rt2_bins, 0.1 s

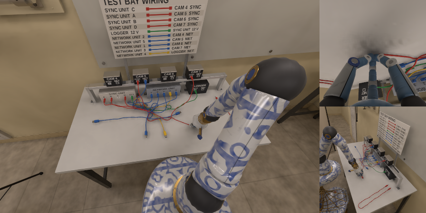R 423 -139 818, 35 0 -94, 69 67 26, 0, tips 0 -4 147, 3 6 148, -7 4 149. Base. Head -8 50. Camera 16 140 1524, 64 -9 -77, -14 -99 0

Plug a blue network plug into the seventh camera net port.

0 125 128 136 128 128 128 255 128 118 131 138 134 133 118 134 133 128 128 128 128 128
